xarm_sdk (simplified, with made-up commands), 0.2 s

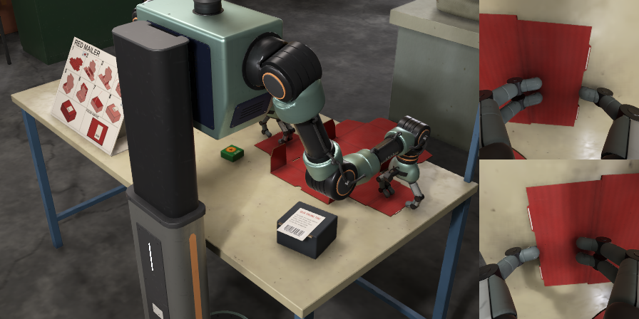R 511 -251 3, 0 7 -100, -1 100 7, 48, tips 0 -35 130, 12 30 130, -12 30 130. L 507 241 4, 0 -8 -100, -1 100 -8, 48, tips 0 35 130, 12 -30 130, -12 -30 131. Base. Camera -774 -1050 1048, 56 64 -52, 75 -66 -3
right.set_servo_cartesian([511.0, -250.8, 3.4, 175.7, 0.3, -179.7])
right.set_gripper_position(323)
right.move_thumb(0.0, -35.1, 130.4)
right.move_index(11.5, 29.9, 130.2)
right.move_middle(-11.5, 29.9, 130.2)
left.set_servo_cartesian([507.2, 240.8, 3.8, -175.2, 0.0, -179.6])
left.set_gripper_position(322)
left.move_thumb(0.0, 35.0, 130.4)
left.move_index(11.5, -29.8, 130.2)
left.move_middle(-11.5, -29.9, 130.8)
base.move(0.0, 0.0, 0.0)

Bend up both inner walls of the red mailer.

right.set_servo_cartesian([511.3, -245.7, 11.3, 174.2, 0.2, -179.7])
right.set_gripper_position(228)
right.move_thumb(0.0, -30.2, 129.4)
right.move_index(11.5, 30.1, 130.3)
right.move_middle(-11.5, 30.1, 130.3)
left.set_servo_cartesian([507.4, 236.4, 12.2, -173.7, 0.2, -179.6])
left.set_gripper_position(230)
left.move_thumb(0.0, 30.0, 129.5)
left.move_index(11.5, -30.1, 130.3)
left.move_middle(-11.5, -29.5, 130.9)
base.move(-0.1, 0.1, 0.0)
